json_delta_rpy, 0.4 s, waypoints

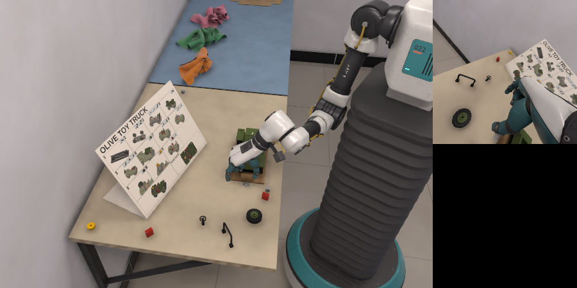R 457 -333 939, -1 0 -100, 70 -72 -1, 49, tips 15 3 124, 15 90 126, 6 43 74, -10 40 66, -21 39 60. Base. Camera 1148 95 1877, -57 -43 -70, -60 80 -1

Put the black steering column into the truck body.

{"arm": {"position": {"x": 1.2, "y": 1.4, "z": -0.3}, "rotation": {"roll": 0.0, "pitch": 0.1, "yaw": 0.0}, "grip": 0.50, "thumb": {"thumb_x": -0.1, "thumb_y": -0.3, "thumb_z": 0.1}, "index": {"index_x": 0.1, "index_y": -0.2, "index_z": 0.0}, "middle": {"middle_x": 0.0, "middle_y": 0.0, "middle_z": 0.1}, "ring": {"ring_x": -0.1, "ring_y": 0.0, "ring_z": 0.0}, "little": {"little_x": 0.4, "little_y": 0.0, "little_z": 0.1}}, "base": {"forward": 69.3, "left": -10.0, "turn_left": 8.7}}
